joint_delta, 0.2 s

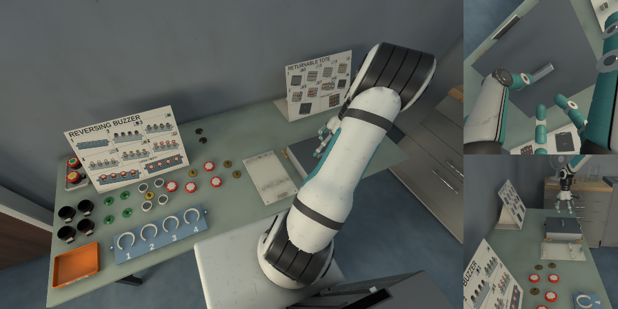R joints 51 40 94 -1 46 -53, 418 -445 954, -1 1 -100, 100 5 -1, 46, tips 0 -32 147, 112 -36 129, 18 25 147, -18 25 147, -112 -36 129. Torso joints 752. Base. Camera 10 160 1688, 55 -19 -82, -33 -95 0

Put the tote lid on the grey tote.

R500465496500541499520t500489500i500500500m507509500r493509500l500500500 B500500500
